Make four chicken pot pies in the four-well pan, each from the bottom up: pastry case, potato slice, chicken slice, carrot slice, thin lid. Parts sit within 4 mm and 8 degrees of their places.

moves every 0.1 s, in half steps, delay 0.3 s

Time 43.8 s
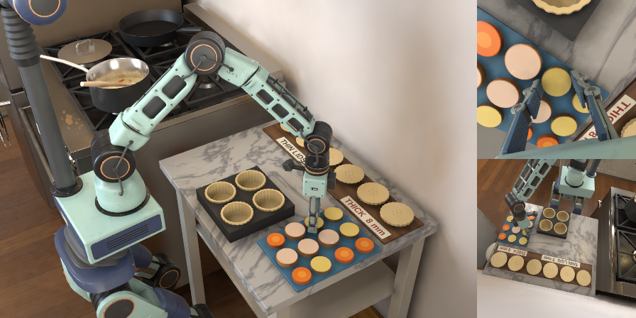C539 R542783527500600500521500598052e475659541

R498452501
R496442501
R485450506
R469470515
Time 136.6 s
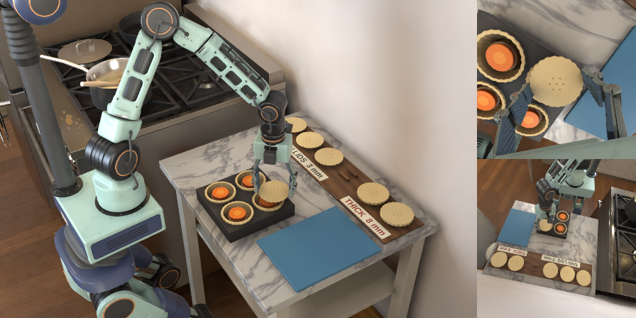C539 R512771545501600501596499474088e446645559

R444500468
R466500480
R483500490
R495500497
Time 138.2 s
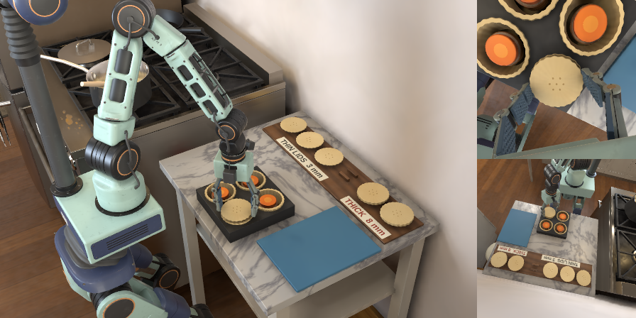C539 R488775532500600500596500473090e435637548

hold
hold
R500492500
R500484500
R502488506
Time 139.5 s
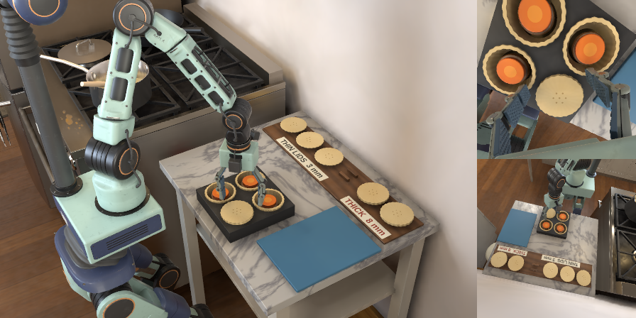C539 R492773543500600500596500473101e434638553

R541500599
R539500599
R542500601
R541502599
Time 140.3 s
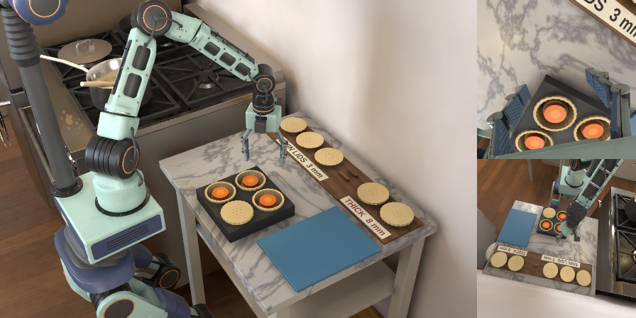C539 R510773587499600499596500473101e439653578

R541500599
R541500597
R541502599
R544502600
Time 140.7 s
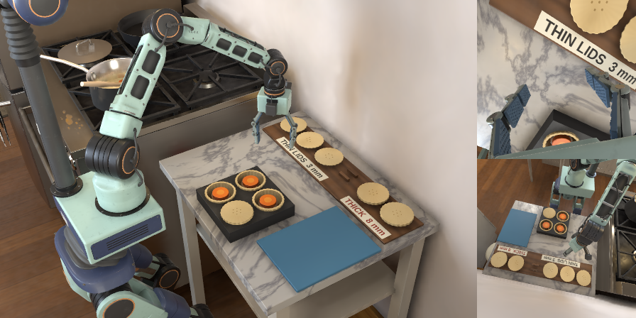C539 R519773610499600499596500473101e444664588

R541502597
R536506586504498499500
R530514571
R521518546
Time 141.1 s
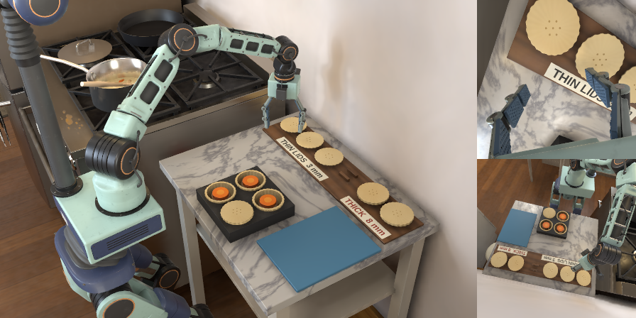C539 R528773632499600498596500473101e453680594

R512520528
R506510513
R504504505
hold
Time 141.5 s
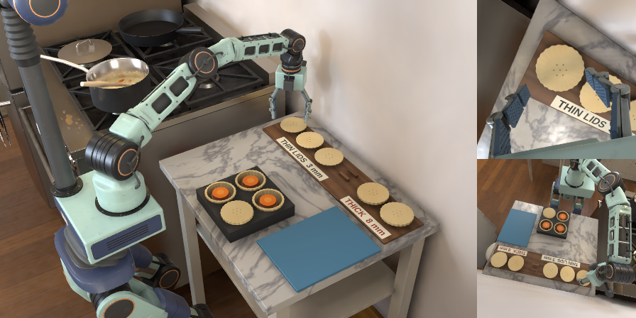C539 R535777647500600499596500474101e465700595

hold
hold
hold
R506510498
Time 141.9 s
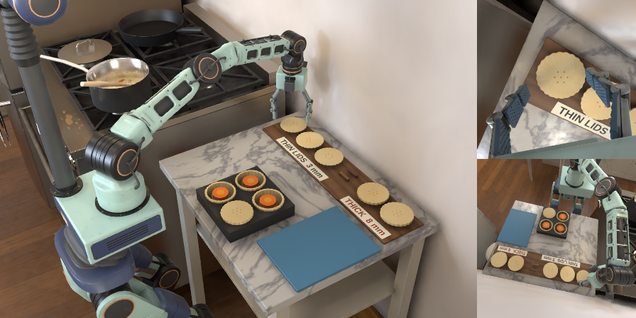C539 R535778649500600500596500474101e466701595

R512520499
R512526497
R508524498
R502516499
R500510500
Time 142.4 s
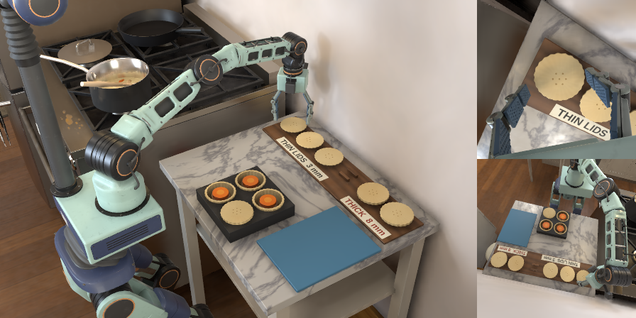C539 R537780648500600500596500474101e468704594

hold
hold
hold
R500500500500500500487
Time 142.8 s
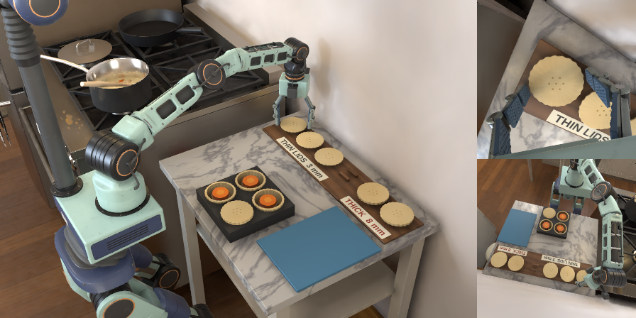C539 R537784648500600500596500474101e468705594

hold
hold
hold
hold
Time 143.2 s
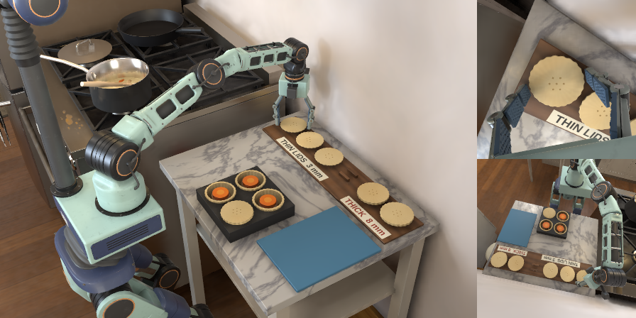C539 R537784648500600500596500474097e468705594

hold
hold
hold
hold
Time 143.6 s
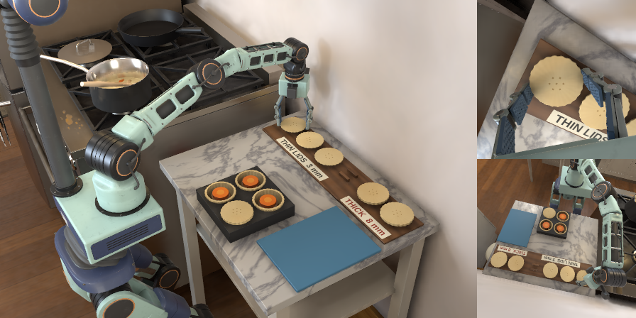C539 R537783648500600500596500474089e468705594

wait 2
R500488500
R500474500
R499452496
R492442488
R482452474
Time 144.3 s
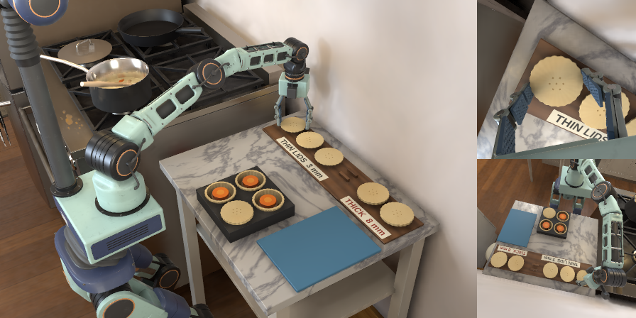C539 R537782648500600500596500474089e468704594

R471472456
R460488436e431410506
R449494420
R443498414
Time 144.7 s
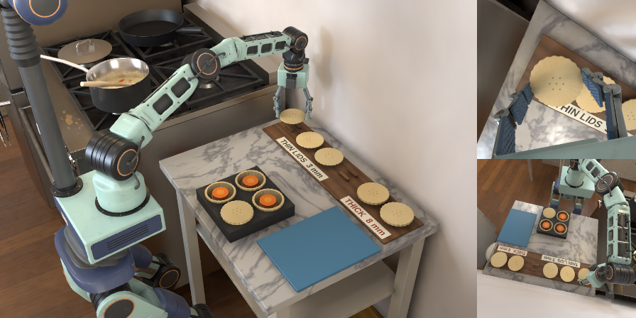C539 R535772645500600500596500474089e464694594

R440502409
R440502409
R440500409496502501500
R442500408
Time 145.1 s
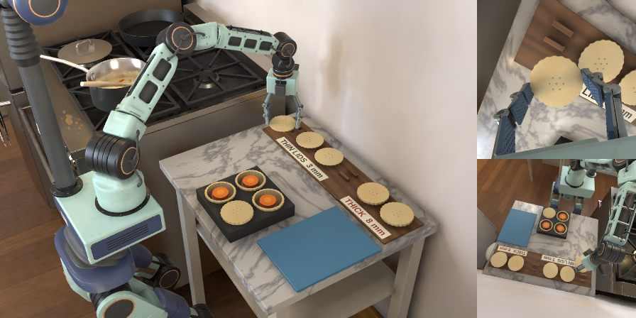C539 R525771629500600501597500474089e449674593

R442500408
R442500408
R440500410
R442500410
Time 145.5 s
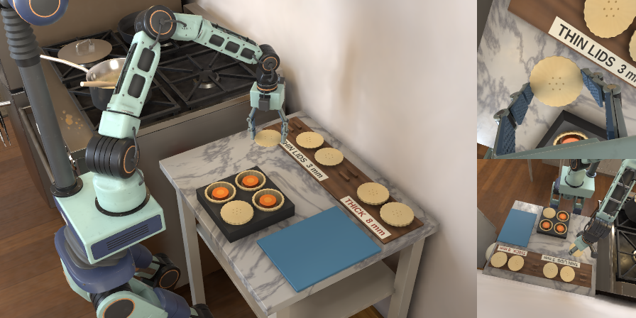C539 R510771606501600501596500473089e436655582

R443500412
R442500408
R440498410
R442498410
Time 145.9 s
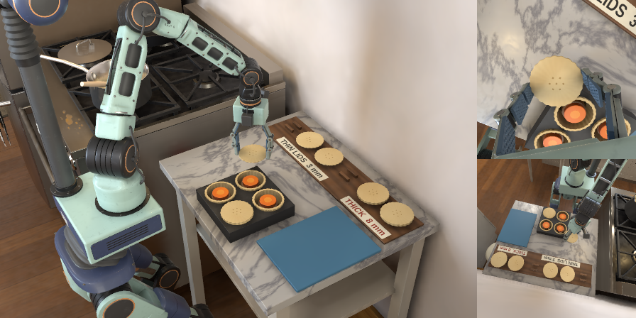C539 R497771587501600501596500474089e429645570

R443500414
R451500426
R461500440
R474500457
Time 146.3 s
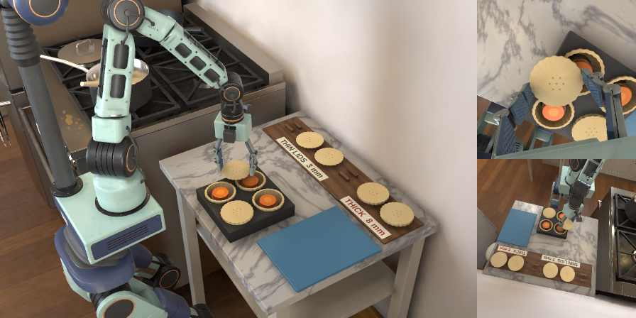C539 R484771567500600501596500473089e424636554

R484498473
hold
R499500496
hold
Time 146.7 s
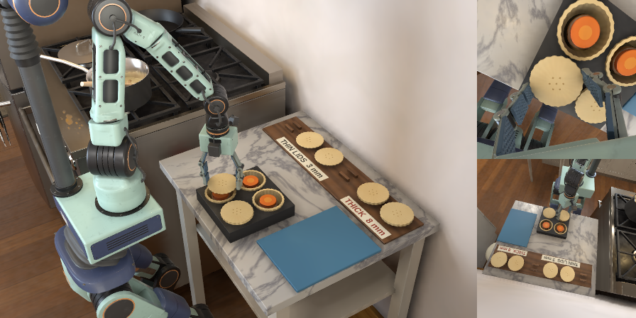C539 R477771556500600501596500474089e421634545

hold
R497506503
R495514505
R495518504
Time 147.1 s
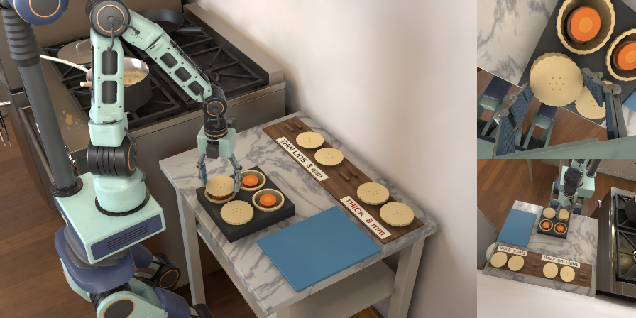C539 R476771554500600500596500474089e421633543

R497518503
R498514501
R500508500500500500513
hold
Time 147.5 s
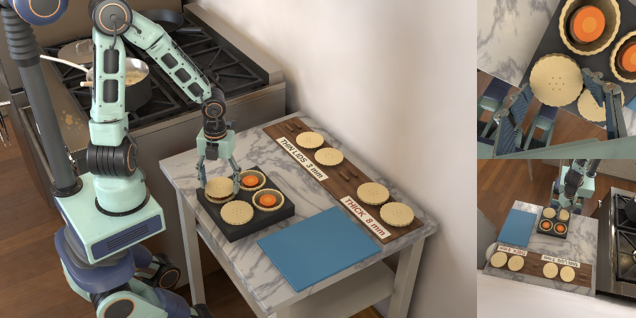C539 R475773555500600500596500474089e422634547

hold
R500500500
hold
hold
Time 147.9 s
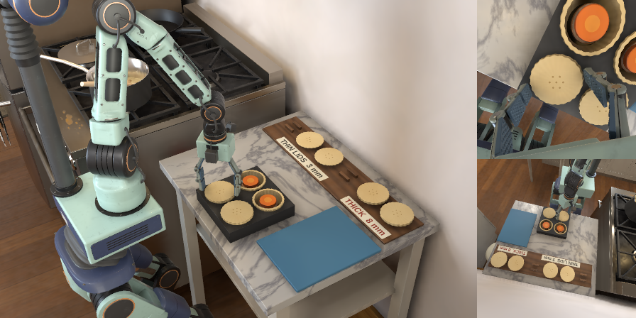C539 R475775555500600500596500473101e423635549

R500490500
R501480502e485494483
R505484505
R511492509
R525498522500500500500
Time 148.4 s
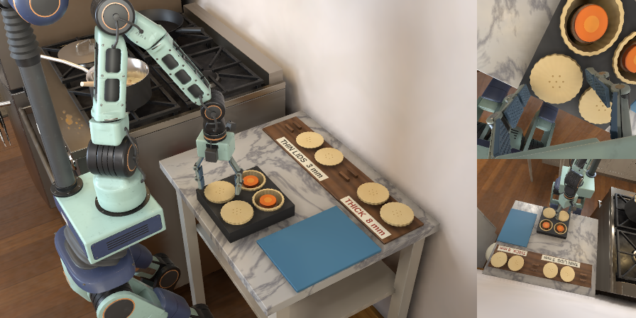C539 R475774555500600500596500473102e422634548

R539500537
R556502555
R568500568
R574500573
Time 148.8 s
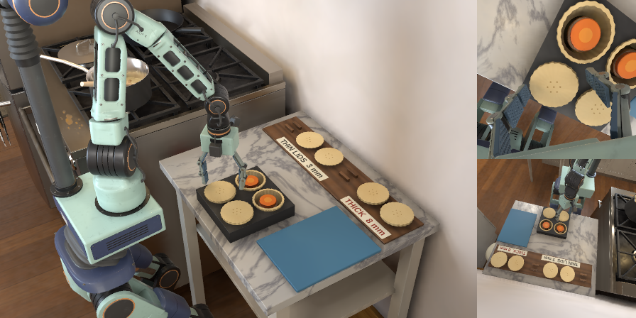C539 R480772560500600500596500473102e423636553

R576500573
R578500574
R579500576
R579500576
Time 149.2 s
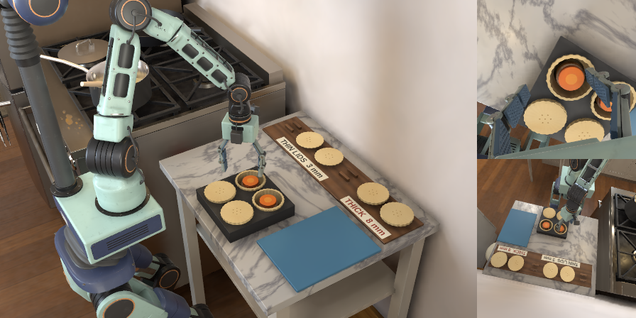C539 R494772573499600499596500474102e429642565

R579500576
R578502574
R581500576
R578500574
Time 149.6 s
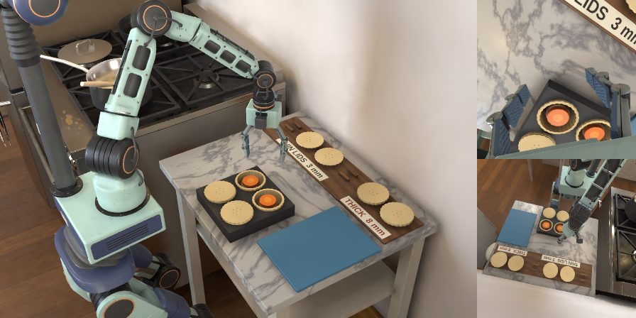C539 R511772590499600499596501473102e438652578

R576500575
R579500576
R576502573
R567510563
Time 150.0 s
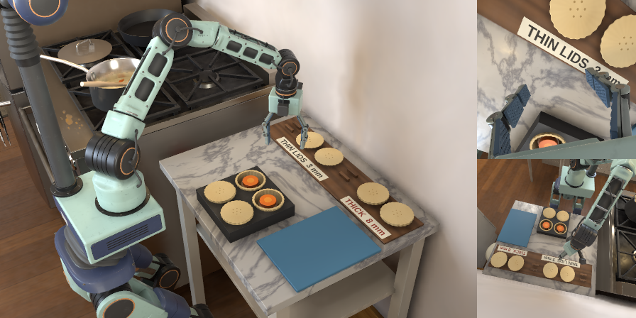C539 R531772609499600499596501473102e453670587

R555518551
R539520535
R525520522
R511512511
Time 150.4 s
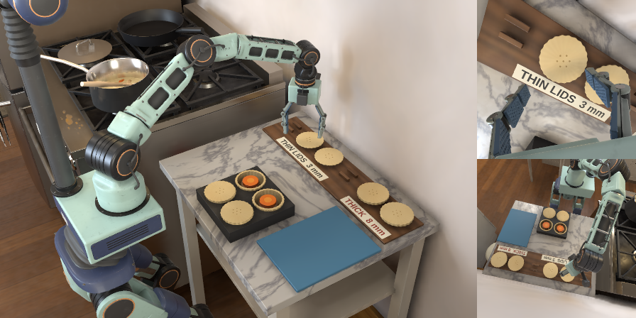C539 R544774622499600499596500473102e464684589

hold
hold
hold
hold
